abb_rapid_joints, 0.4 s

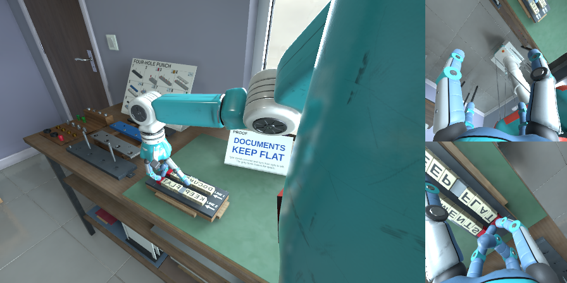R joints 27 30 -20 65 37 -84 11, 476 -381 72, 0 0 -100, 100 -1 0, 73, tips 0 -104 100, 8 0 124, 0 -17 79, -8 0 124. L joints 103 16 -68 89 -78 95 4, 348 -66 477, 0 0 -100, 0 -100 0, 126, tips 0 73 123, 73 0 123, 0 -73 123, -73 0 123. Torso joints 650. Base. Head -60 32. Camera 121 -77 466, 42 -73 -53, -87 -50 0
T_ROB_R: MoveAbsJ [26.9,30.0,-19.7,64.8,36.8,-84.0,11.1], vmax, fine, tool0;
T_ROB_R: g_MoveTo 72.9;
T_ROB_R: Set_thumb [0.0,-103.7,100.5];
T_ROB_R: Set_index [8.0,0.0,123.7];
T_ROB_R: Set_middle [0.0,-17.4,79.2];
T_ROB_R: Set_ring [-7.7,0.0,123.8];
T_ROB_L: MoveAbsJ [103.3,16.4,-67.7,88.6,-77.6,94.7,4.3], vmax, fine, tool0;
T_ROB_L: g_MoveTo 126.1;
T_ROB_L: Set_thumb [0.0,72.7,123.1];
T_ROB_L: Set_index [72.8,0.0,123.1];
T_ROB_L: Set_middle [0.0,-72.8,123.1];
T_ROB_L: Set_ring [-72.8,0.0,123.1];
Set_torso [650.1];
Set_base [0.0,0.0,0.0];
Set_head [-60.0,32.1];

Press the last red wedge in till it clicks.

T_ROB_R: MoveAbsJ [26.9,29.1,-20.1,62.2,36.3,-81.7,10.3], vmax, fine, tool0;
T_ROB_R: g_MoveTo 72.8;
T_ROB_R: Set_thumb [0.0,-104.3,100.9];
T_ROB_R: Set_index [7.0,0.0,123.1];
T_ROB_R: Set_middle [0.0,-17.2,79.7];
T_ROB_R: Set_ring [-7.5,0.0,123.7];
T_ROB_L: MoveAbsJ [103.3,16.3,-67.8,88.2,-77.6,94.7,4.1], vmax, fine, tool0;
Set_base [-0.1,0.0,0.0];
